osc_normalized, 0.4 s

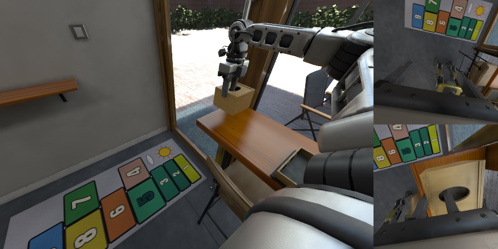R 439 -480 152, -1 1 -100, 3 -100 -1, 36. L 434 271 410, 0 0 -100, 0 -100 0, 110. Base. Head -34 40. Camera 111 -48 412, 63 -43 -64, -56 -83 0

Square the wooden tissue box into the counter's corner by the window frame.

[0.134, -0.501, -0.192, -0.003, 0.005, 0.013, 0.98, 0.000, 0.000, 0.000, 0.000, 0.000, 0.000, -1.00, 0.000, 0.000, 0.000, 0.000, 0.000]
